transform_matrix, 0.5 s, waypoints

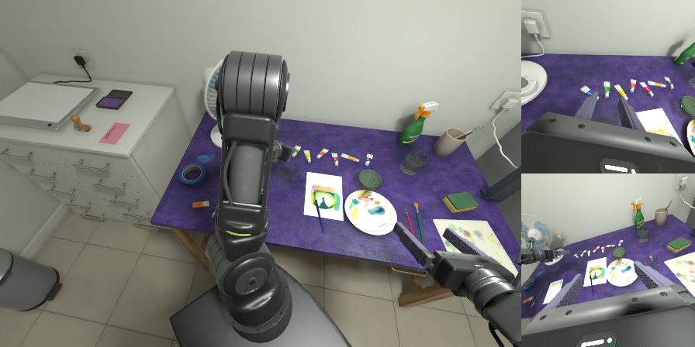R 445 18 289, 50 70 -51, 77 -63 -11, 110. L 456 516 135, 71 31 -64, 40 -91 0, 46. Camera 14 62 790, 35 50 -80, 82 -57 0
right matrix: 0.399 0.768 0.501 0.445 0.343 -0.632 0.696 0.018 0.851 -0.106 -0.515 0.289; gripper: 0.110
left matrix: 0.580 0.404 0.707 0.456 0.259 -0.915 0.310 0.516 0.772 0.003 -0.635 0.135; gripper: 0.046

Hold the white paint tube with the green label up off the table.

right matrix: 0.398 0.769 0.500 0.445 0.342 -0.630 0.697 0.019 0.851 -0.106 -0.514 0.288
left matrix: 0.543 0.515 0.663 0.521 0.323 -0.857 0.401 0.539 0.775 -0.004 -0.632 0.071; gripper: 0.042
